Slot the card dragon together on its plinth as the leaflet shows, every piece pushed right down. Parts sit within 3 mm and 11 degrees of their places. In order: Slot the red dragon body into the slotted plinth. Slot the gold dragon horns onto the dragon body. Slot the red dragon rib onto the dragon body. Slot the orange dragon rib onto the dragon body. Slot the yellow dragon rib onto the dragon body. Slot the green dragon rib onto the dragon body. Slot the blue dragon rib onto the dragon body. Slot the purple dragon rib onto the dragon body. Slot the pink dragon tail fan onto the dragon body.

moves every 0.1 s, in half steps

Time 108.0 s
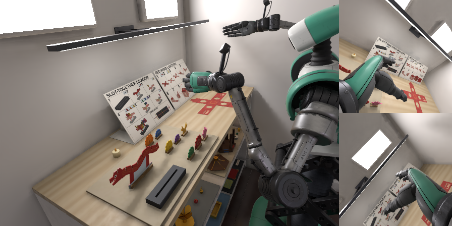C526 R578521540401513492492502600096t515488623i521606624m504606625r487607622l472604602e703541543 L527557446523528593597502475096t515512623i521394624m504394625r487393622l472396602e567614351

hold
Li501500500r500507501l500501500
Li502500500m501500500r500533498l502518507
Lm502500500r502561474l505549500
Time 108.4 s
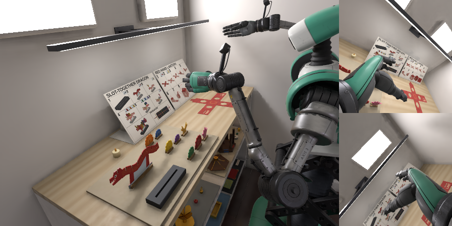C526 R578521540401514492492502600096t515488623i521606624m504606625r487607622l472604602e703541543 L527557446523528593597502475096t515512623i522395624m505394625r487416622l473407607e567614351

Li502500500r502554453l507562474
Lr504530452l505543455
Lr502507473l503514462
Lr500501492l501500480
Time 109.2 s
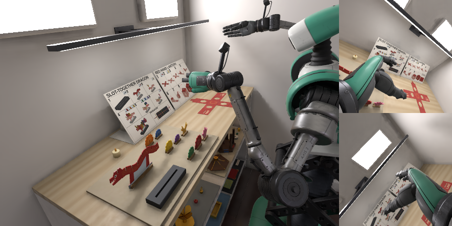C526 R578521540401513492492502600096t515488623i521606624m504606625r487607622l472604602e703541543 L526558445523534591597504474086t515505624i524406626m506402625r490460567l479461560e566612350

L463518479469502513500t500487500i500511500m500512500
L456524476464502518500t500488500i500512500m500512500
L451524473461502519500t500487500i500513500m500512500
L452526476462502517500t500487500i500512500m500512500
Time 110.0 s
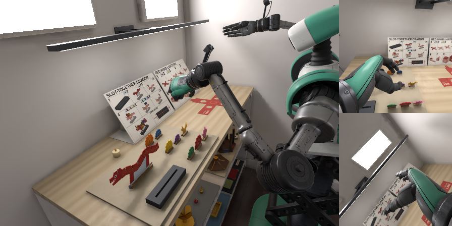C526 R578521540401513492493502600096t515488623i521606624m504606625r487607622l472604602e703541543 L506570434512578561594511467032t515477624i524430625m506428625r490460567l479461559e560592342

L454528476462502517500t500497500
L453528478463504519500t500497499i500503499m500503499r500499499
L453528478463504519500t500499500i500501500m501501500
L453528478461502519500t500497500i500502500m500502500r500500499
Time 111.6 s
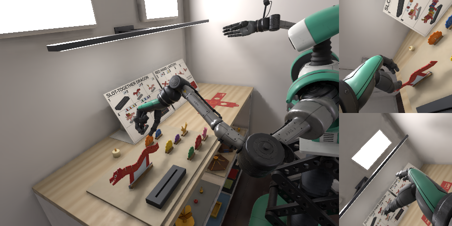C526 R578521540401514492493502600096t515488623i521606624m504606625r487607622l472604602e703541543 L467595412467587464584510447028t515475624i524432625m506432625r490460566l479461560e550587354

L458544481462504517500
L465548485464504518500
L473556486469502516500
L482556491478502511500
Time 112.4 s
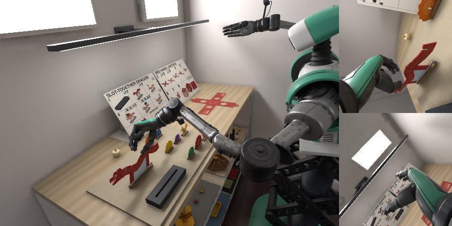C526 R578521540401514492492502600096t515488623i521606624m504606625r487607622l472604602e703541543 L458611408457570444583505444028t515475624i524432625m506432625r490460566l479461560e550592356

L500504500
hold
hold
hold
L499512493502502501500t500495500i500505500m500505500
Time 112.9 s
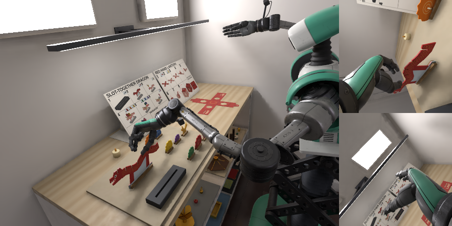C526 R578521540401514492492502600096t515488623i521606624m504606625r487607622l472604602e703541543 L458612408457570444582506444028t515475624i524432625m506432626r490460566l479461560e551592356

L496526489504504500500
L496536489t500495500i500505500m500506500
L497538496t500496500i500505500m500506500
L500538500502500501500t500496500i500505500m500506500
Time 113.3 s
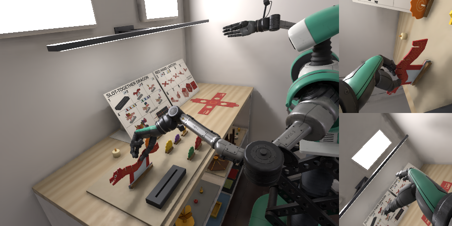C526 R578521540401514492492502600096t515488623i521606624m504606625r487607622l472604602e703541543 L458619406456572446581507442014t515469624i524439625m506440626r490460566l479461560e552593353

L502534501t500496500i500505500m500506500
L501524498t500496500i500505500m500506500
L501516498t500496500i500505500m500506500
Lt499496500i500505500m500505500
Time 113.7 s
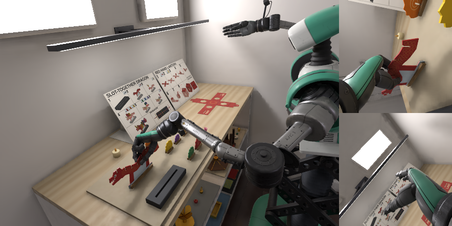C526 R578521540401513492492502600096t515488623i521606624m504606625r487607622l472604602e703541543 L458624406456572446582507443003t515464624i524445626m506447626r490460566l479461560e553595353

Lt499496500i500506500
Lt500499500i499501500m500502499
L500498500t501495498i499502499m500504498r500500499l500500499
L500492500t501490496i499503497m500505496r500500497l500500497
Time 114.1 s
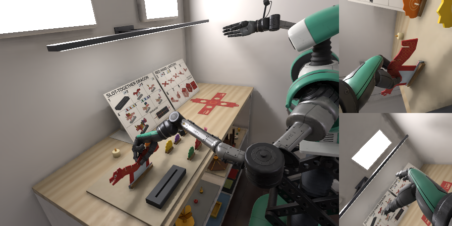C526 R578521540401513492492502600096t515488623i521606624m504606625r487607622l472604602e703541543 L458624406456572446581507443001t515463625i523448626m506448626r490460566l479461560e553595353

L500482500t501488496i499504498m499506497
L500468500m499506497r500500497l501500497
L503458499i499504499m499507497r500500497l501499498
L511448492r500500497l501499498
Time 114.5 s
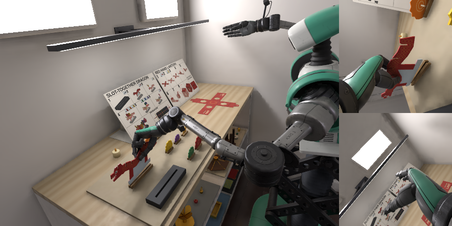C526 R578521540401514492493502600096t515488623i521606624m504606625r487607622l472604602e703541543 L458617406456572446581508442000t515462624i524447625m506449625r490460562l479460556e553594353

L523446485i499505498r500500497l500500498
L548460471e523462451
L569480457m500506497r500499497l500500498
L580494449500500500500
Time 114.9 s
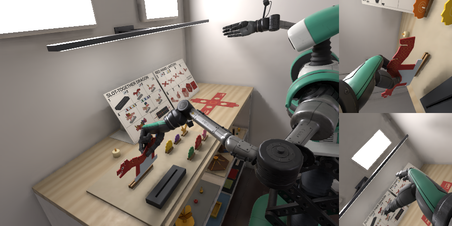C526 R578522540401514492492502600096t515488623i521606624m504606625r487607622l472604602e703542543 L467611401455572446581508442000t515462624i524448625m506449625r490460559l479460554e557587344

L579498450
L572502456500500500500r499499498l500499498
L561506464
L542512474
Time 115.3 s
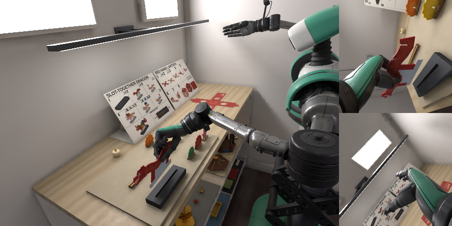C526 R578521540401513492492502600096t515488623i521606624m504606625r487607622l472604602e703542543 L481611392454571447581508442000t515462624i524448625m507449625r490459557l478459551e568573332

L525516486r500498499l500499499
L510516494
L504510497
L501506498
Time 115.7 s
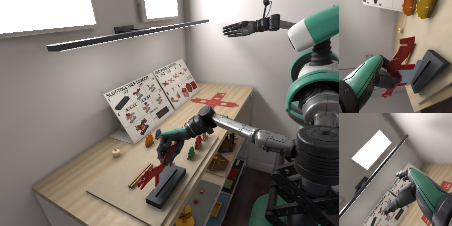C526 R578522540401514492492502600096t515488623i521606624m504606625r487607622l472604602e703541543 L484614390455572447581508442000t515462624i524448625m507449625r490457556l478458551e570569330

hold
L500500500
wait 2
L504508502491506500500
L506518501483510498500i499503499
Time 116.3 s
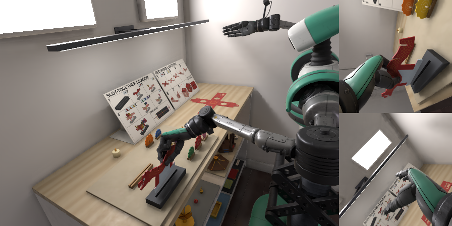C526 R578521540401514492492502600096t515488623i521606624m504606625r487607622l472604602e703541543 L484615390454571446581507441000t515462624i524448625m507449625r490457556l478458551e570570330

L506524501
L504520502494502499500
L503512504
L503508504500500500500
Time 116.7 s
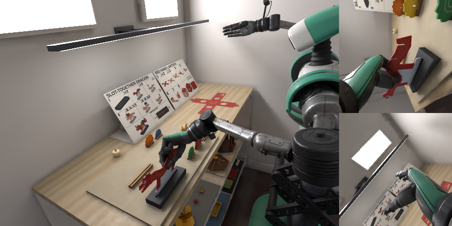C526 R578521540401514492492502600096t515488623i521606624m504606625r487607622l472604602e703541543 L485618390453567443579502438000t516462624i523447625m507449625r490457556l478458551e569571331

L500508500503500499500
L499512497505500498500
L497516496506500496500
L497516496506500496500
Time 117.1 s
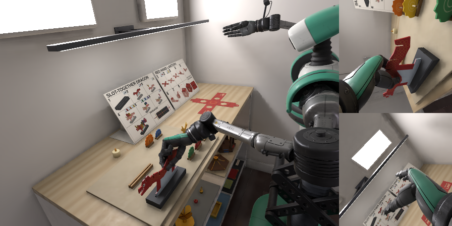C526 R578521540401513492492502600096t515488623i521606624m504606625r487607622l472604602e703541543 L485620390454569444579503439000t514462624i523447625m507449625r490457556l478458551e570571331

L498514499
L502510501
L502508501501500498500
Lt504489497
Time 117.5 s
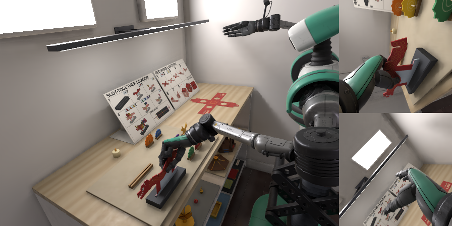C526 R578521540401513492492502600096t515488623i521606624m504606625r487607622l472604602e703541543 L485622390455570445579503439000t513462624i523447625m507449625r490457556l478458551e570571330

hold
hold
hold
hold
L500502500
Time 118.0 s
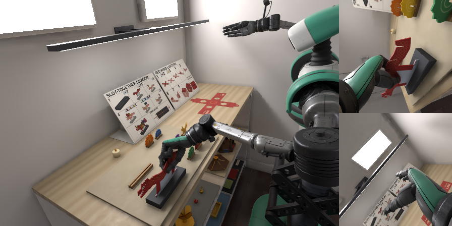C526 R578521540401513492493502600096t515488623i521606624m504606625r487607622l472604602e703541543 L485623390455571446579503438000t514462624i523447625m507449626r490457556l478458551e570571330

L500504500
Lt504489496m499507496
L498504499
hold
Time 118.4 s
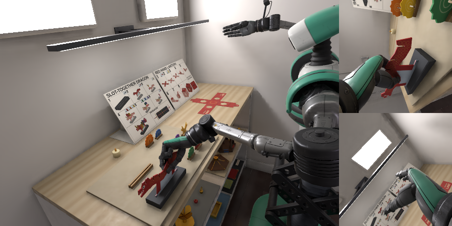C526 R578521540401513492493502600096t515488623i521606624m504606625r487607622l472604602e703541543 L485623390455571446579503438000t515462624i523447625m507449625r490457556l478458551e570571331

L499502497
hold
hold
hold
Lt501495498i500502499m499504498
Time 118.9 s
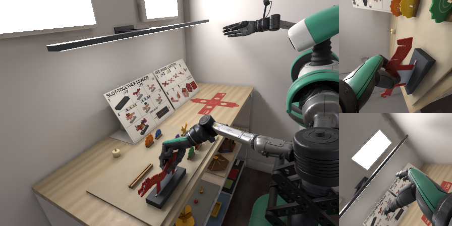C526 R578521540401513492493502600096t515488623i521606624m504606625r487607622l472604602e703541543 L485623390455571446579503438000t515461624i523447625m507449625r490457556l478458551e570571331

Lt499500500i500501500m500501500
Lt500501500i500499500m500499500
Lt500501500i500498500m500498500
Lt500502500i500497500m500497500
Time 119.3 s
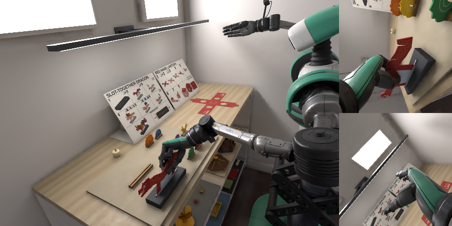C526 R578521540401513492492502600096t515488623i521606624m504606625r487607622l472604602e703541543 L485624390455571446579503439002t515464624i524446625m506447625r490457556l478458551e570571331

Lt500502500i500497500m500497500
Lt500506500i500493500m500492500r500501504l500502503
Lt500504500
Lt500502500r500502507l501502506
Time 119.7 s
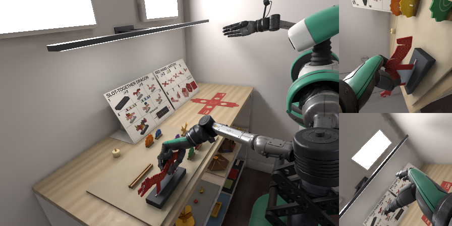C526 R578521540401513492492502600096t515488623i521606624m504606625r487607622l472604602e703541543 L485624390455571446579503439013t515468624i524440625m506440625r490458559l478460553e570571330

Lm500498500l501500504
L501494503r500500503l501500502
L504484506r500500502l500500502
L509466513r500500502
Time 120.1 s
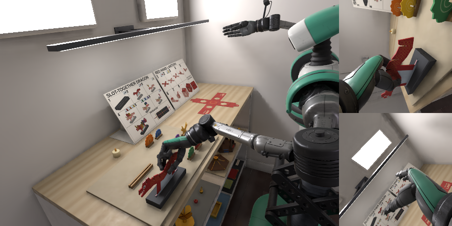C526 R578521540401514492492502600096t515488623i521606624m504606625r487607622l472604602e703541543 L485623390455571446579503439015t515468624i524438625m506438625r490459563l479460557e570571331

L516448522
L520438539r500500502l500500501
L525438566
L523446583501500498500l501500501
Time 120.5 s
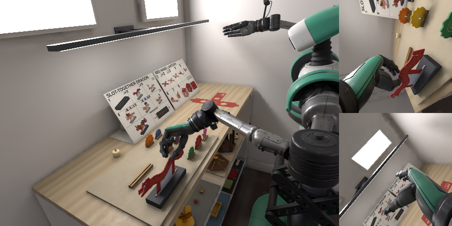C526 R578521540401513492493502600096t515488623i521606624m504606625r487607622l472604602e703541543 L489611398455571446579503438015t515468624i524438625m506438625r490459566l478460559e567574333

L519456586
L516468571e450552558
L513478554r500501500e463536551
L508486533e477520531
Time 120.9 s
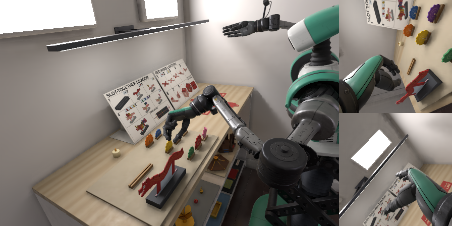C526 R578522540401514492493502600096t515488623i521606624m504606625r487607622l472604602e703541543 L492604413455571446579503438015t515468624i524438625m506438625r490459566l479460559e557586344

hold
hold
hold
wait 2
Lt500505501i500493502m499503498
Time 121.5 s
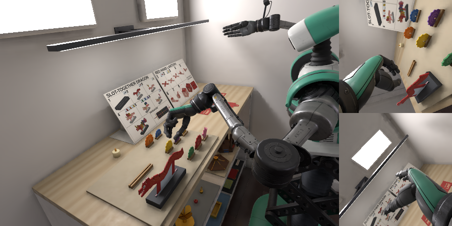C526 R578521540401513492493502600096t515488623i521606624m504606625r487607622l472604602e703542543 L493604414455571446579503438015t515468624i524438625m506438625r490460566l479460559e556587346

Lt499518503i498479503m499514485
Lt500532501i497467501m499518468
Lt500536498i494466497m500512459
Lt501527496i495477495m500504470
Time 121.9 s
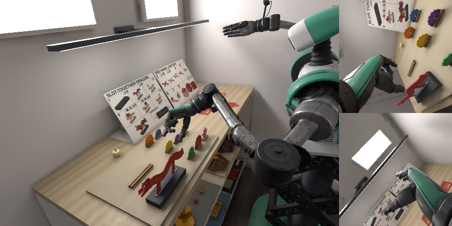C526 R578521540401513492492502600096t515488623i521606624m504606625r487607622l472604602e703542543 L492604414455571446579503438051t515497626i521405627m505457593r490460566l479460559e556587346

Li495489497m501501485
Lm501501494
Lm501500495
L502498501t500494501i499502500
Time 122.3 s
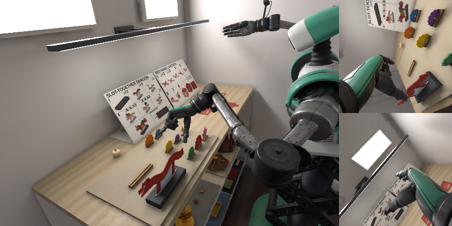C526 R578521540401513492492502600096t515488623i521606624m504606625r487607622l472604602e703542543 L493604414455571446579503438071t515512623i516395624m506457576r490460566l479460559e556587346

L504502511t499488501i499508501
L506504523499498502500t500484501i500513501
L510508541500496504500t500487500i500515501
L515510559500496504500t500488500i500514500
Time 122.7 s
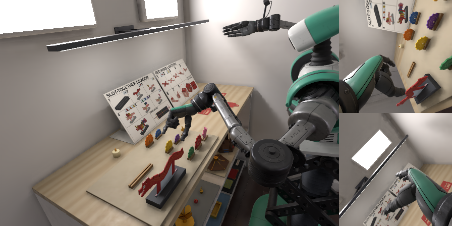C526 R578521540401513492493502600096t515488623i521606624m504606625r487607622l472604602e703541543 L493604417455571446579503439051t515498624i515406625m506457574r490460566l479460559e553590350

L518516579500496504500t500486500i500513500
L522520594499496506500t500485500i500512500
L526522603499494506500t500488500i500512500
L527520606499496506500t500491500i500512500
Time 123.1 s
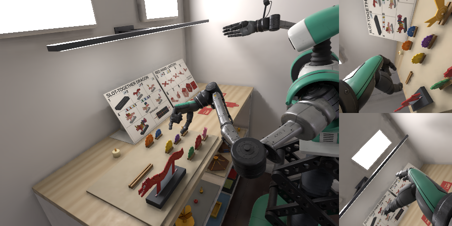C526 R578521540401514492493502600096t515488623i521606624m504606625r487607622l472604602e703541543 L497608433454569444581506441026t515481624i515423625m506457574r490460566l479460559e547599368

L526520603500496504500t500492500i500510500
L524520602500496504500t500498499i500504499m500500499r500500499e490514603
L526522603500496504500t500501500i500501500m499500500r500499500e497508604
L526520603499496506500t500501500
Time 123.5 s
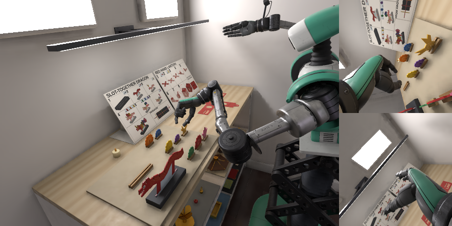C526 R578521540401514492493502600096t515488623i521606624m504606625r487607622l472604602e703541543 L502612454454568442583509444014t515474624i515433625m506457574r490460566l479460559e545602389

L527522601499496506500t500496500i500504500r500500499
L525524600500496504500t500499500i499501500r500501500
L521530587502498505500t500499500i500501500
L517536567502498505500t500495499i500505499m501500499r500500499l500500499
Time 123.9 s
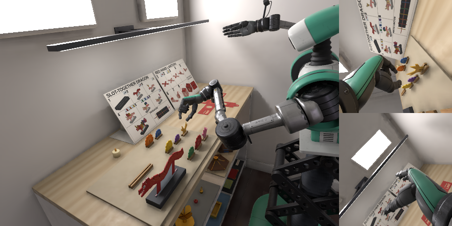C526 R578522540401514492493502600096t515488623i521606624m504606625r487607622l472604602e703541543 L507617477454565440584511447013t515473624i515434625m506457574r490460566l479460559e548604409

L511540539t500499500i500501500m501500500r500499500l500501500
L506536519t500496499i500504499m500500499r500499499
L500526504t500501501i500498501m500500501r500500501
L500514500
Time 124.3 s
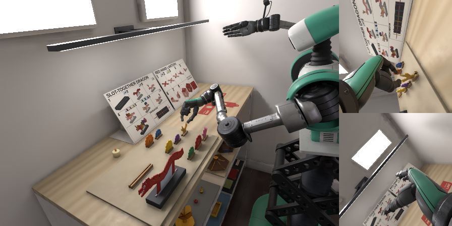C526 R578522540401514492493502600096t515488623i521606624m504606625r487607622l472604602e703541543 L509624482453565440584513448008t515470624i515437625m506457573r490460565l479461559e551606414

L500506500
Lt500501500
hold
hold
L501514498t500495500i500506500
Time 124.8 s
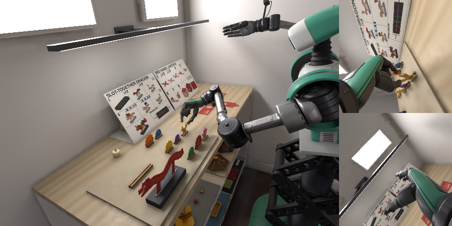C526 R578521540401513492492502600096t515488623i521606624m504606625r487607622l472604602e703541543 L509625482453565440584513448011t515472624i515435626m507457574r490460566l479461559e551606414

L501528498499500497500
L501534498t500495500i500507500
L500530500t500495500i501507500e502504496
L500520500t500496500i501507500
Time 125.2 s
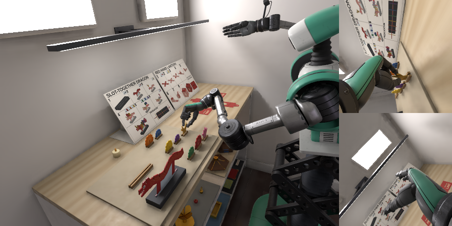C526 R578522540401514492492502600096t515488623i521606624m504606625r487607622l472604602e703541543 L509631482454565440584512448001t515466624i516443626m507457574r490460566l479461559e552608414

L500512500t500495500i501507499
Lt500495500
Lt500497500
Lt501496498i501505498m500500499r500500499
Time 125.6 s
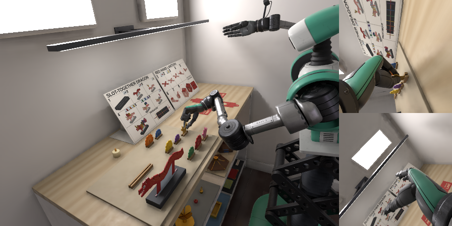C526 R578521540401513492492502600096t515488623i521606624m504606625r487607622l472604602e703541543 L509632482454565440584512448000t515463625i516447626m507457574r490460566l479461559e552608413

Lt501493497i502509497m500500497r500500497l500499498
L500492500l501500497
L500482500m500500497r500500497l501500497
L499466497m500500497r500500497l501500498
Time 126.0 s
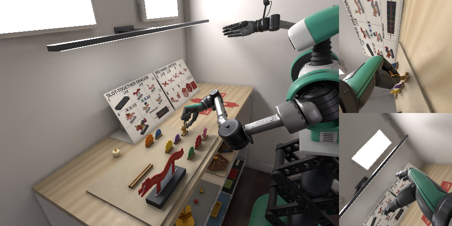C526 R578522540401514492492502600096t515488623i521606624m504606625r487607622l472604602e703541543 L509631482454565440584512448000t515462624i517449626m507457571r491460563l479461557e552608414

L498454495500502500500m500500497l500500498
L496438482502510501500m500500497r500500497l500500498
L492428467500518500500
L486422444500528500500m500500497r499499498l500499498
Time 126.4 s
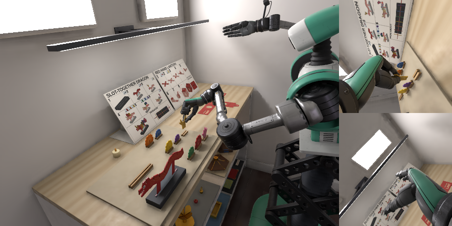C526 R578522540401513492492502600096t515488623i521606624m504606625r487607622l472604602e703541543 L508622480451566443582512444000t515462624i518449626m507457568r491460560l479461554e548605409

L481424427500532500500
L478430415502536501500e476472376
L476432414502536501500t501493498m500499499r500499499l500499499
L475432411502536501500
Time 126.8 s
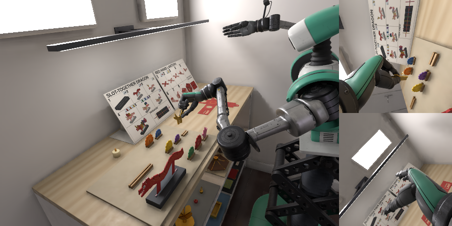C526 R578522540401513492492502600096t515488623i521606624m504606625r487607622l472604602e703542543 L503605464437565458564513425000t515462624i518449626m507456565r490459559l478460553e544600385

L475434411500536500500
L475444404500536500500i500507498r500499499
L473456399500536500500
L469474392502536501500
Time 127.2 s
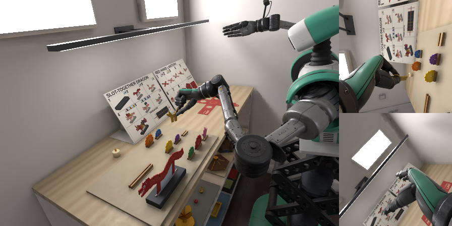C526 R578522540401513492492502600096t515488623i521606624m504606625r487607622l472604602e703542543 L498594446428565475543514411000t515462624i517449626m507456565r490458557l478459552e550591356

L468488392502536501500
L468498390500536500500
L471500393500536500500
L474500406501532498500e601390437
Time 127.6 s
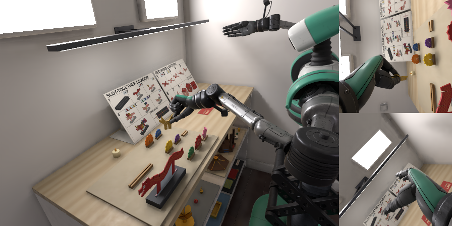C526 R578521540401513492492502600096t515488623i521606624m504606625r487607622l472604602e703542543 L493593425424564493520514403000t515462624i517449626m507456565r490458557l478459552e571568330

L476500423503526499500
L478500433503522499500
L479502435501520498500e541476485
L478500433500520500500e528514485
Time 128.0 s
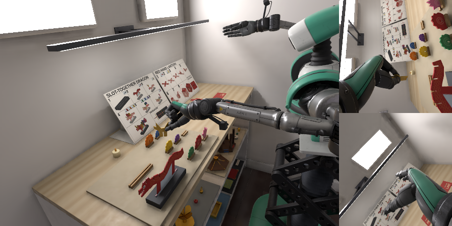C526 R578522540401513492492502600096t515488623i521606624m504606625r487607622l472604602e703541543 L489593411424564506504515401000t515462624i517449626m507456565r490458557l478459552e583556325

L481500436500522500500e520542483
L481500432500524500500
L476502418501528498500
L471500402500534500500
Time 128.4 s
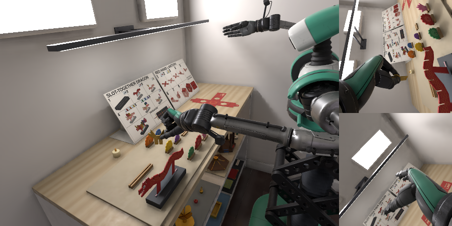C526 R578522540401513492492502600096t515488623i521606624m504606625r487607622l472604602e703541543 L484592397425564519489515402000t515462624i517449626m507456565r490458557l478459552e587563322

L468500394502538501500
L468500392502538501500
L468502392500538500500
L468504399500536500500
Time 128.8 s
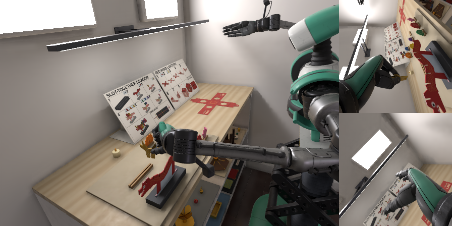C526 R578521540401513492492502600096t515488623i521606624m504606625r487607622l472604602e703541543 L478592376432563538464516408000t515462624i517449626m507456565r490458557l478459552e581568324

L474506415500532500500
L480512434498524499500
L488518458496514498500
L494522477
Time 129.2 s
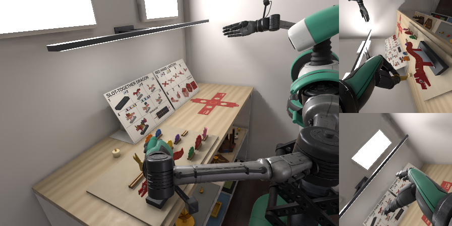C526 R578521540401514492492502600096t515488623i521606624m504606625r487607622l472604602e703541543 L474594363439562550448516416000t515462624i517449626m507456565r490458557l478459552e569571331

L498518490
L499512497
L500506500t502492498
L500504500
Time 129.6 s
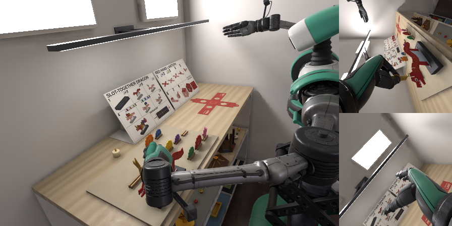C526 R578521540401513492492502600096t515488623i521606624m504606625r487607622l472604602e703541543 L474597361439563549448516416000t515462624i517449626m507456565r490458557l478459552e568571332

hold
hold
hold
L504502502497498501500
L505508503495498502500
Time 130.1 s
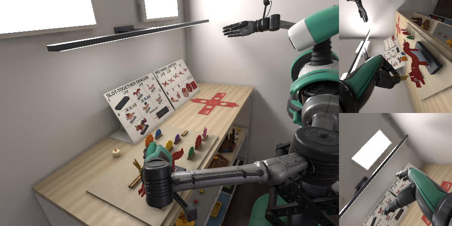C526 R578521540401514492493502600096t515488623i521606624m504606625r487607622l472604602e703541543 L474597361439563549448516416000t515462624i517449626m507456565r490458557l478459552e569571331

L505516503
L502522501
L500524500
L498520499
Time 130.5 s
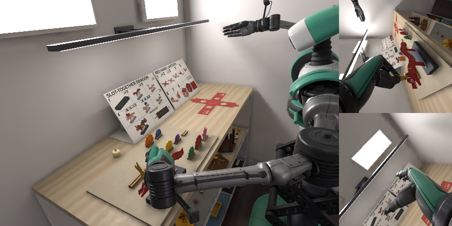C526 R578521540401513492492502600096t515488623i521606624m504606625r487607622l472604602e703541543 L475601362439564547449513415000t515462624i517449626m507456565r490458557l478459552e570571330

L500518500
L500516500
L500516500
L500518500
